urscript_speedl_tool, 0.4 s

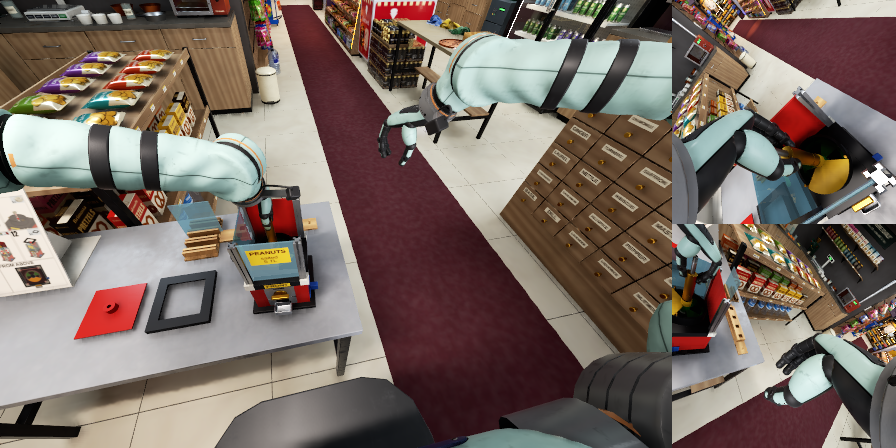R 122 288 436, 0 100 0, -67 0 74, 29, tips 12 18 105, 18 60 106, 3 60 105. L -141 395 350, 3 99 -15, 20 -15 -97, 13, tips 13 -24 104, 18 -51 106, 3 -50 105. Base. Head -12 45. Camera 671, 1 75 66, 100 -1 0

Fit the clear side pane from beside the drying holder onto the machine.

speedl(in_tool([0.000, 0.000, 0.000, 0.00, 0.00, 0.00]), a=5) # right
rq_move(161) # right
set_thumb([0.000, 0.000, 0.000]) # right
set_index([0.000, 0.000, 0.000]) # right
set_middle([0.000, 0.000, 0.000]) # right
speedl(in_tool([0.003, 0.002, 0.001, 0.00, -0.32, 2.15]), a=5) # left
rq_move(254) # left
set_thumb([0.000, 0.000, 0.000]) # left
set_index([0.000, 0.000, 0.000]) # left
set_middle([0.000, 0.000, 0.000]) # left
set_base([0.000, 0.000, 0.000])
set_head([0.00, 0.00])
